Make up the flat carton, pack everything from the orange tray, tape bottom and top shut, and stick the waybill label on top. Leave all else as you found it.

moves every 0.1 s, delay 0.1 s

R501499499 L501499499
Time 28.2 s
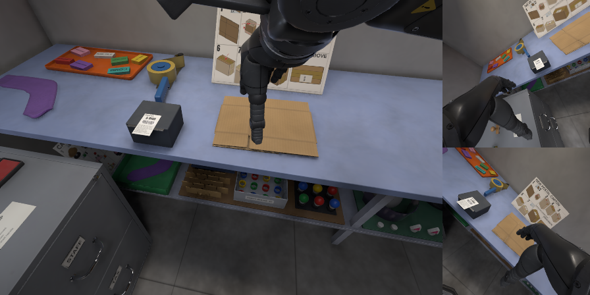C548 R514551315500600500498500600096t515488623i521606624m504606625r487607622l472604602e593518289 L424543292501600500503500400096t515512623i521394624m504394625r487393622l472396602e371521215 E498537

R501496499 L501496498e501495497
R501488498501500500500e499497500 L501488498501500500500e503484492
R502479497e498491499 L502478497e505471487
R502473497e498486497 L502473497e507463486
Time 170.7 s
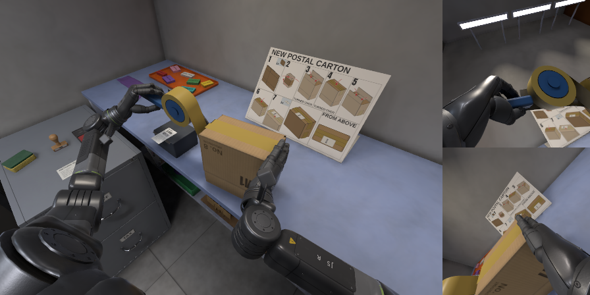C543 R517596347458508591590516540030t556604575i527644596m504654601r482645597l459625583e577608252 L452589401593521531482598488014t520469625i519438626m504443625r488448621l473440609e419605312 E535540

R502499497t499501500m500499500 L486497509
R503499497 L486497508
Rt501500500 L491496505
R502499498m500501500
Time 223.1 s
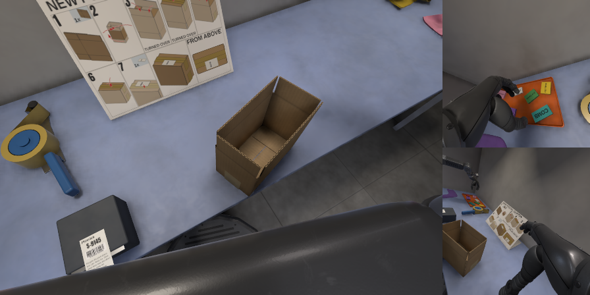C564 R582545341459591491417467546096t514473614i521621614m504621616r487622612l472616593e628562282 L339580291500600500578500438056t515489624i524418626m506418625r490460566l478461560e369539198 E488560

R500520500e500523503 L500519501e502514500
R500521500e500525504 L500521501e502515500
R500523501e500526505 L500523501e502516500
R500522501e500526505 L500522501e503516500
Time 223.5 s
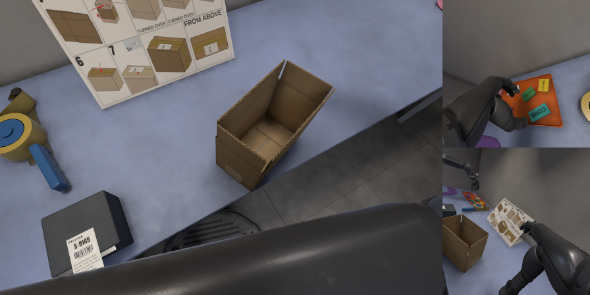C567 R583543336459591491417467546096t514473614i521621614m504621616r487622612l472616593e629561278 L340578287500600500578500438056t515489624i524418626m506418625r490460566l478461560e371534193 E488560

R500523501e499528505 L500523500e503516500
R500521500e499526506 L501521500e503515500
R500520500e499525505 L500520500e504512500
R500520499e499525506 L500520500e504512501
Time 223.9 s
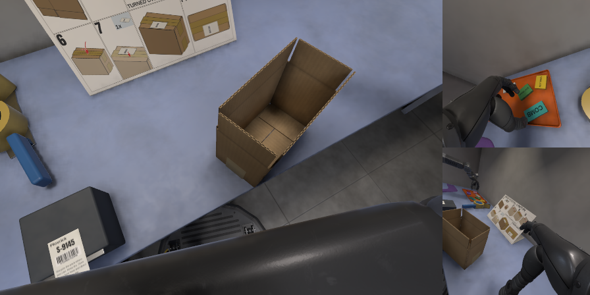C569 R584542331459591491418467546096t514473614i521621614m504621616r487622612l472616593e630562275 L341577282500600500578500438056t515489624i524418626m506418625r490460566l478461560e373530188 E488560

R500521500e499526506 L500520500e505511501
R501521500e499527507 L500520500e506511501
R501518499e499526508 L500518500e507511501
R500513498e499522509 L501513499e507511500
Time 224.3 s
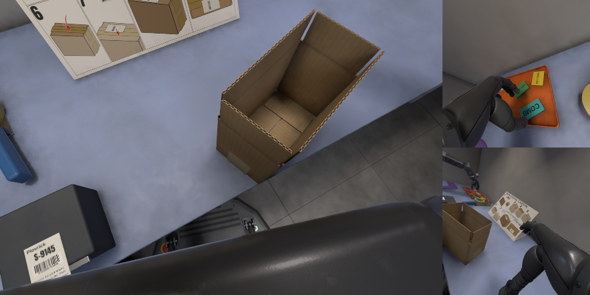C573 R586538323459591491418467546096t514473614i521621614m504621616r487622612l472616593e631560270 L342573275500600500578500438056t515489624i524418626m506418625r490460566l478461560e376522182 E488560

R500507498e499515507 L501506499501500500500e506506499
R501501498501500500500e499507504 Le504500499
L500499499
R500500499
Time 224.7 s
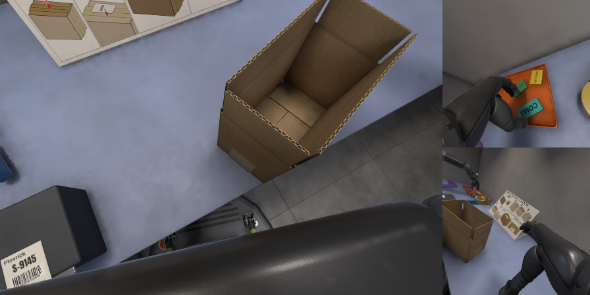C574 R586535321459591493418467546096t514473614i521621614m504621616r487622612l472616593e631560270 L343570273500600501578500438056t515489624i524418626m506418625r490460566l478461560e379519179 E488560

hold
hold
hold
E506497
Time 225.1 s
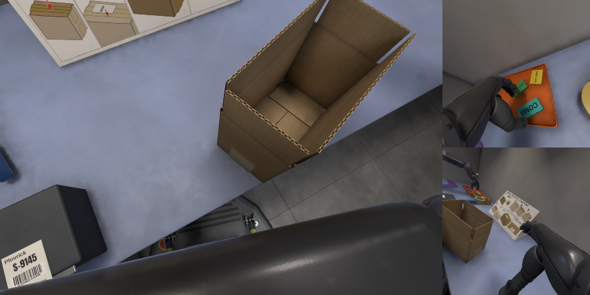C574 R586535321459591492418467546096t514473614i521621614m504621616r487622612l472616593e631560270 L343570273500600500578500438056t515489624i524418626m506418625r490460566l478461560e379519179 E488560

E526488
E555474
E587459
E616445
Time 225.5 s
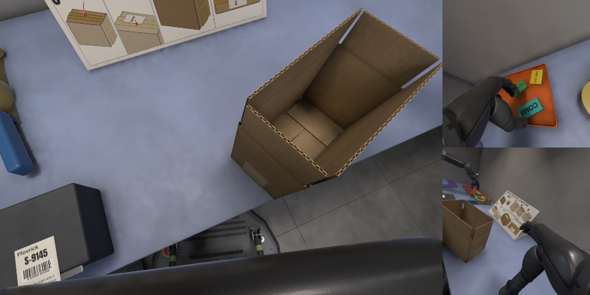C569 R601536302458591500428467560096t514473614i521621614m504621616r487622612l472616593e636562243 L353572300500600500565500424056t515489624i524418626m506418625r490460566l478461560e371521201 E499555

E638435
E650429
E651428
E643432
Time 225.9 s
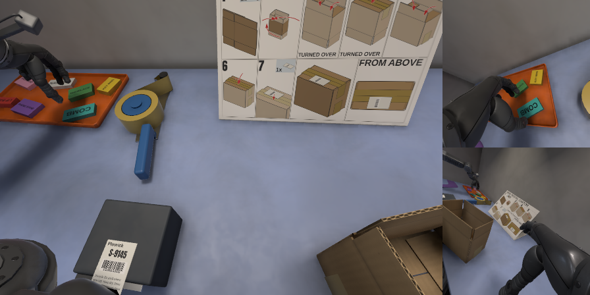C546 R623544217468591527483467593096t514473614i521621614m504621616r487622612l472616593e612569150 L431579373500600500502500400056t515489624i524418626m506418625r490460566l478461560e381528286 E540536

E624441
E597454
E562470
hold
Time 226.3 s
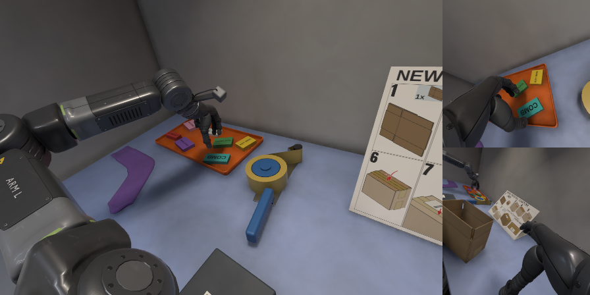C531 R609550170480591537519467592096t514473614i521621614m504621616r487622612l472616593e574575112 L490585388500600500464500407056t515489624i524418626m506418625r490460566l478461560e412534326 E562525

hold
hold
hold
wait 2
L500502500
